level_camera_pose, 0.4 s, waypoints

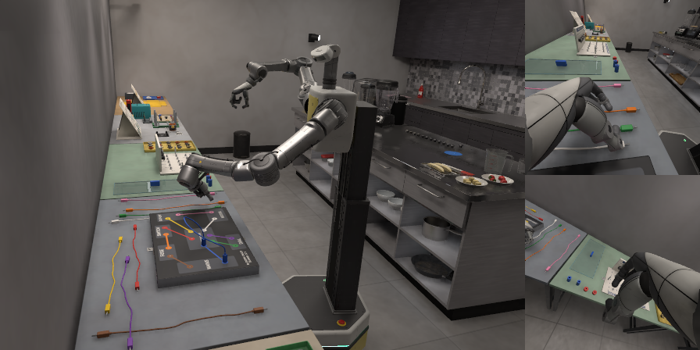R -114 353 2221, 1 100 -7, -99 0 -16, 14, tips 16 29 122, 18 72 124, 7 47 80, -11 43 72. L -215 693 1714, 55 79 29, 47 0 -88, 19, tips 16 -26 122, 17 -75 123, 6 -47 80, -11 -44 71. Base. Camera 759, 1 32 95, 100 -4 0
R472588805501600493401500484014t500500500i500500500m500500500r500500500 L446673679555579529547500412019t500500500i500500500m500500500r500500500 B500500500

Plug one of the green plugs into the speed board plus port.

R472588805501600494401500485015t500499500 L449681680555579529546500411020
